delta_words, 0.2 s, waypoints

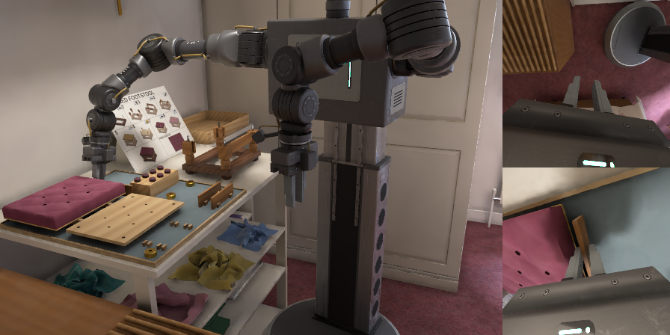R -533 533 1419, -11 97 -23, 41 25 88, 14. L 83 392 905, 0 100 0, 65 0 76, 24. Base. Camera 575, -1 33 94, 100 3 0

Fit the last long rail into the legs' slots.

R left 1 close 12 L right 0 tipaway 0
